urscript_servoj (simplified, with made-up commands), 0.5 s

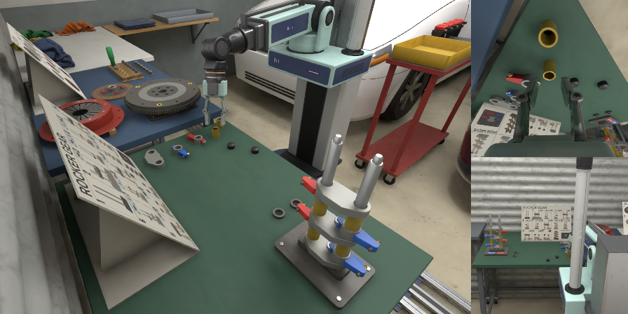R joints -5 86 21 21 12 -72 -41, 600 91 825, 22 21 -95, -69 72 0, 40. Torso joints 586. Camera 1031 759 1264, -49 -63 -60, -78 62 -2
servoj([-0.0850, 1.5018, 0.021, 0.021, 0.2022, -1.2602, -0.7174])
rq_move(148)
set_torso([0.586])

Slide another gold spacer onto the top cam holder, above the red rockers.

servoj([-0.0856, 1.4446, 0.023, 0.023, 0.2055, -1.2042, -0.7296])
